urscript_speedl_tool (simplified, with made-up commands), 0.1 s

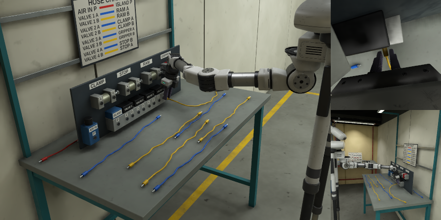R -21 703 1757, -20 97 14, 57 0 82, 20. Base. Camera 769, -2 41 91, 100 4 0

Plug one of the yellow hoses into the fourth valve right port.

speedl(in_tool([-0.002, -0.009, 0.000, 0.00, 0.00, 0.00]), a=5)
rq_move(195)
set_base([0.000, 0.000, 0.00])
